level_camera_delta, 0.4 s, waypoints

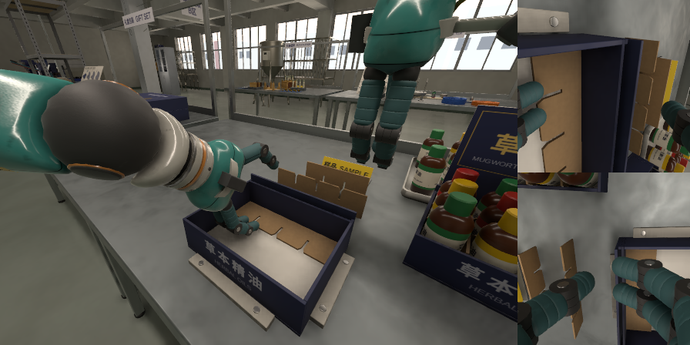R 142 85 232, 11 98 14, -62 18 -77, 13, tips 0 -16 145, 12 14 146, -12 14 146. L 2 189 297, 50 62 61, 39 -78 48, 91, tips 0 54 146, 12 -54 147, -12 -54 147. Base. Head 6 27. Camera 251, 0 45 89, 100 0 0

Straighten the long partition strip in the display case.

R501500501500500500501t500499500i500500500m500500500 L503494504498500501498t500500500i500502501m500503500 B500500500
